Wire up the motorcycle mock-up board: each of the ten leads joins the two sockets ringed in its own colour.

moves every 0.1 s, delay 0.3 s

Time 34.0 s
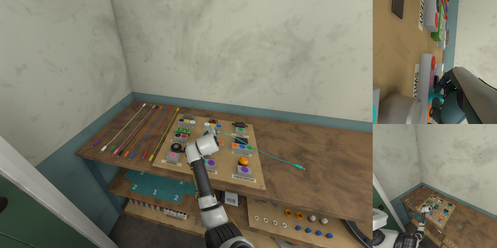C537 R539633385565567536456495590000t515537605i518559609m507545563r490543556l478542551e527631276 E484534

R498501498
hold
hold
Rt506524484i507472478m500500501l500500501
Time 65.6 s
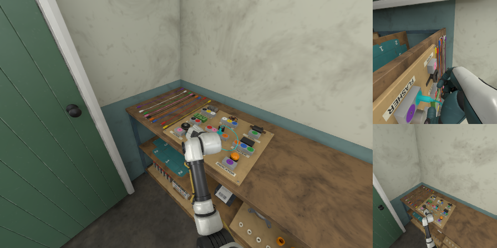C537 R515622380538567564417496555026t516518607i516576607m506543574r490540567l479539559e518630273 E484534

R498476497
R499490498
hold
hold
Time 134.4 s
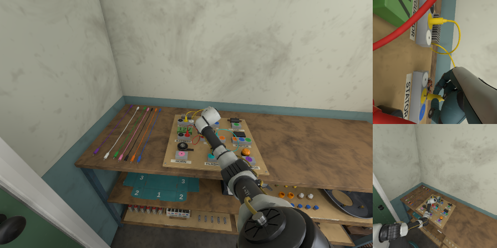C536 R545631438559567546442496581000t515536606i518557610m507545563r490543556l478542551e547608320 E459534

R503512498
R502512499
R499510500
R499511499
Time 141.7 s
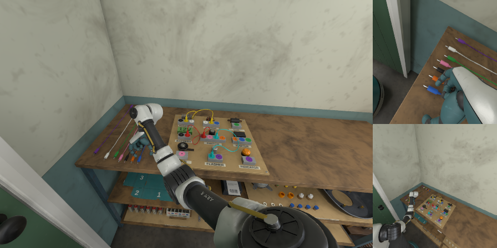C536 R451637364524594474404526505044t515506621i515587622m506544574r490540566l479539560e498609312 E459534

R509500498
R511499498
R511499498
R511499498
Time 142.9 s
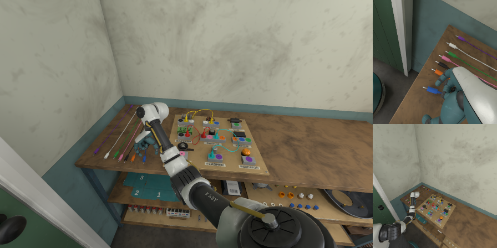C536 R457633364524594475404526505044t515506621i515587622m506544574r490540566l479539560e503611313 E459534

hold
R499500499499499502500t501506494i501489486
R497502499498498505500t501512486
R497503500497498505500t501511487i501491489
R496503500497498505500t501508492i501492497
R496503500498498505500t501507498i501495500
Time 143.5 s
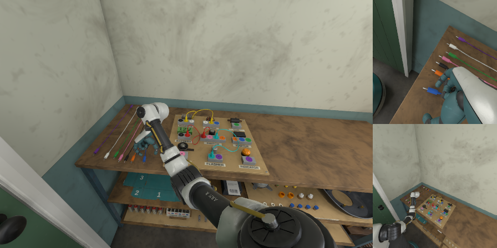C536 R457633364522594473403523503032t516513614i516577610m506544574r490540566l479539560e504611314 E459534

R496503499498498506500t501504499i501495500
R496503499497498506500i500496500
R497503499497497505500i500497500
R497503500498497505500t500503500
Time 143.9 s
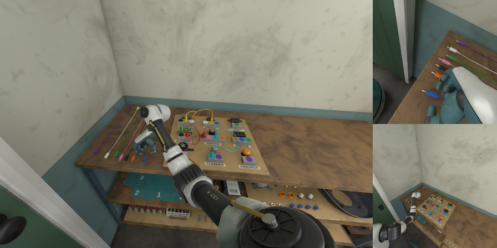C536 R455635364515594470401516499019t517523607i517570608m506544574r490540566l479539560e506611315 E459534

R497503499498498505500t500504500
R496502499497498505500t500501500i501497499
R496503499497498505500t500505498i501493497m500500498r500501498l500501498
R496503500497498505500t500501499i500498499m501500500r499500500l500501500
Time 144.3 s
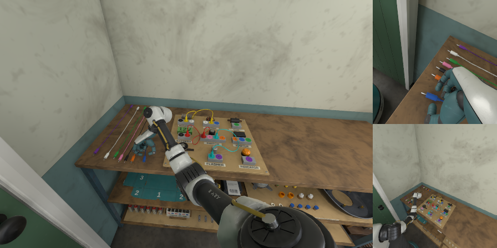C536 R453637365510594467400508495015t517526606i517567608m506544574r490540566l479539560e508610316 E459534

R497504500498498505500t500500501i499502501m500500501r500500501l500500501
R498508499r500500501
R500514498500499501500
R500514498i500501500
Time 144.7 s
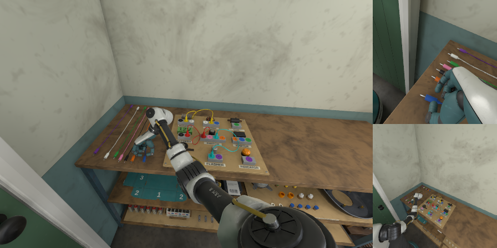C536 R451640365504593463400501492011t517528605i518564607m506544574r490540566l479540559e508608317 E459534

R500509499
R500504499
hold
hold
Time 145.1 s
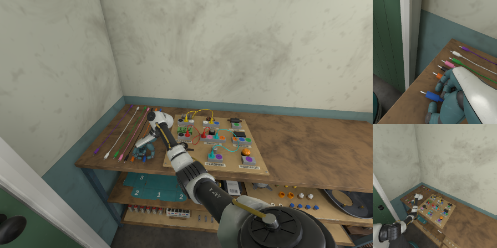C536 R451645365503593463400500491013t518527606i517566608m506544575r490540566l479539560e508609317 E459534

Rt499505500i500495500
hold
hold
Ri500496501
Ri500496501
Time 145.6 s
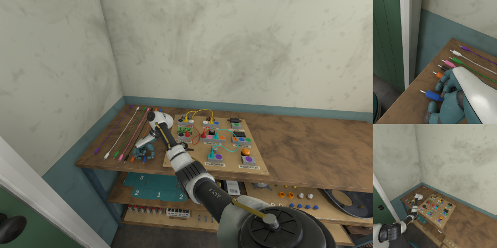C536 R451645365503593463400500491009t518530606i518564607m506544574r490540566l479539560e507609317 E459534

Rt500502501i501496501
Rt500503500i501495500
Rt500503500i501495500
Rt500499500i500499500
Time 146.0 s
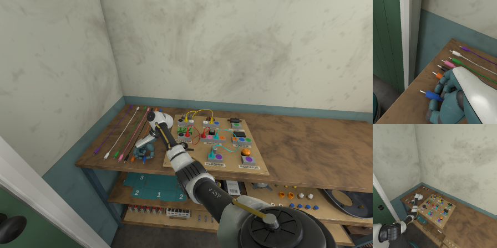C536 R451645365503593463400499491005t518532606i518560608m506544574r490540566l479539560e507609317 E459534

Rt500504498i500496497m500500498r500500498l500500499
Rt500509495i501491494m500500497r500500497l500500497
Rt501513494i502488493m500500497r500500497l501500497
R500498498m500500497r500500497l501501497
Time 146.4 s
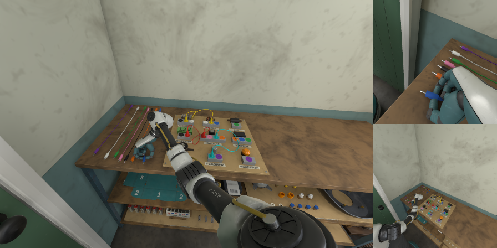C536 R451645365503593463400499491003t518533606i519558608m506544574r490540566l479539560e508609317 E459534

R500492498t501512495m500500497r500500497
R500482498t501510496i502490496m500500497r500500497l500500498
R500471498t501506498i501494498m500500497r500500497l500500498
R506465498501503500500t500505498i500495498m500500497l500500498
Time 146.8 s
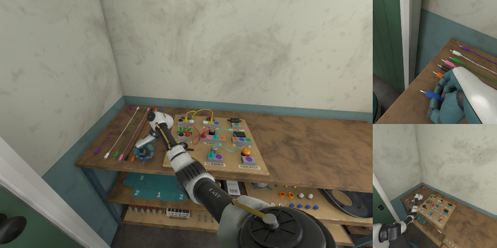C536 R451645365503593463400500491000t518535605i519557606m506544570r490540562l479540556e508609317 E459534

R516461498503509500500m500500497r500501497l500501498
R526461496506512499500t501506497m500500497l500501498
R532461494507511498500t501507496i501493496m500500497l500501498
R536463491508510496500t502509495i502491495m500501498r499501499
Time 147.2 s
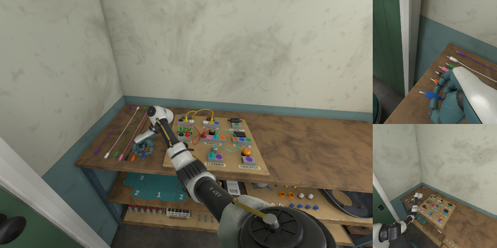C536 R453633365502593464400500494001t517535606i519557608m506544566r490540559l479540554e513610318 E459534

R540466491510509494500t502510495l500501499
R543470492511508493500t501511494i502489494r500501499
R544473496512507492500t501513494i502488493r500501499
R544477503513507490500r500501499
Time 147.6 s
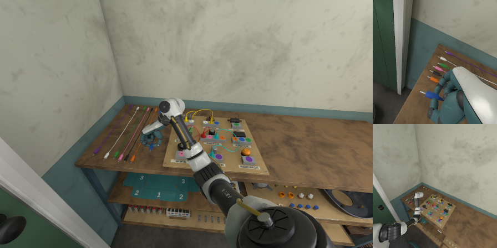C536 R469616363502597478401505513001t518535606i519557608m506545563r490542557l478541551e531612318 E459534

R541481512512508490500t502514493i503487493
R538486521512509492500
R535490530513510493500t502512494i502489494r500501500
R533493536512510494500t501508496i501492496m500500499
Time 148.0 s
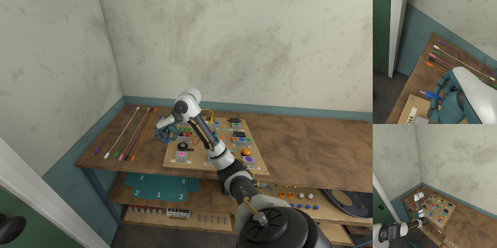C536 R488607365513599495404514526001t517535606i519556607m506545563r490543556l478542551e549606321 E459534

R532495538512510495500t501507497i501493497
R531497539512510495500t502508496i502492496
R531498540512509496500t502510495i502490495
R530498539511509496500t502512494i502489493m500500501
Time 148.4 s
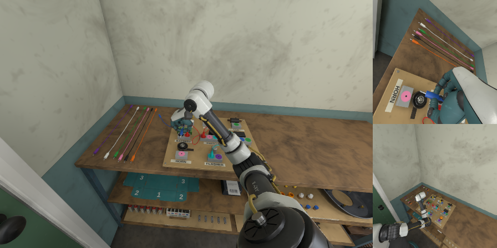C536 R501604378521597508410516540001t517535606i518557608m506545562r490543556l478542551e560599322 E459534

R531499539512509496500t501513493i502488492
R531500539512509496500t502514492i503487492
R533501539512509496500
R533501537512509496500
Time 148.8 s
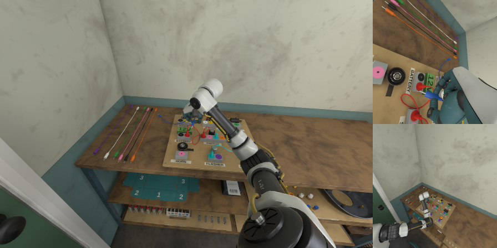C536 R515604396529594520418514555001t518535606i518556608m506545562r490543556l478542551e563597322 E459534

R534503537512509495500
R533505536513508495500
R534507535513508494500
R535511534513508494500
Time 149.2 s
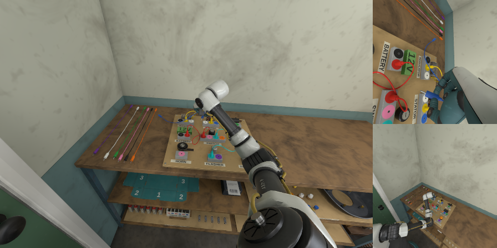C536 R530605413537588531427508567001t518535606i519556608m506545563r490543556l478542551e563596322 E459534

R534516533512508493500
R533520529512507493500
R531521526511506493500
R522522517508504494500
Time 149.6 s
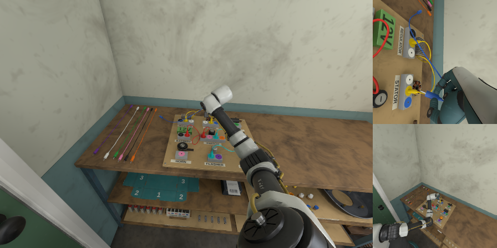C536 R545609429548578540436501576001t518535606i519556608m506545563r490543556l478542551e560598322 E459534

R510525507
R501524500502500499500
R499518498t501510495i502491495
R499511498t501506497i501494497m500500499
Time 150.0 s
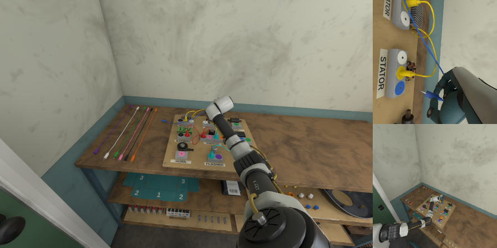C536 R557618439558568545441497581001t518535606i519556608m506545563r490543556l478542551e556601321 E459534

Rt500507497
R499499498i501493497
hold
hold
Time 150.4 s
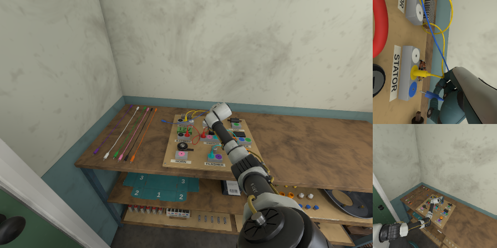C536 R557626440558567546441496581001t518535606i519557608m506545562r490543556l478542551e555603321 E459534

hold
R499502498
R499506499
R499507499
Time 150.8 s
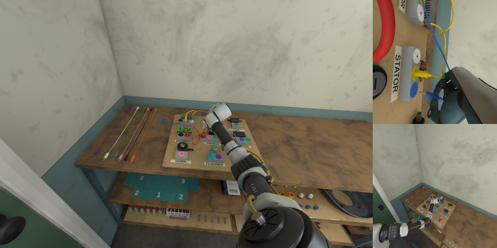C536 R557626440558567546441496581001t517535606i518557608m506545562r490543556l478542551e555603320 E459534

R499504498
R499501497
Ri502492496m500500501
R499500497t502509496i502491495
